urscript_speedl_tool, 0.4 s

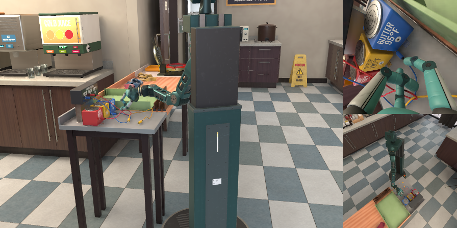R -344 593 2045, -72 70 3, 70 72 -3, 29, tips 0 29 107, 17 10 152, -17 10 152. Base. Camera 645, -1 30 95, 100 2 0

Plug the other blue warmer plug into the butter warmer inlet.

speedl(in_tool([-0.003, 0.002, 0.062, 0.00, -0.02, -0.02]), a=5)
rq_move(205)
set_thumb([0.000, 0.000, 0.000])
set_index([0.000, 0.000, 0.000])
set_middle([0.000, 0.000, 0.000])
set_base([0.000, 0.000, 0.000])
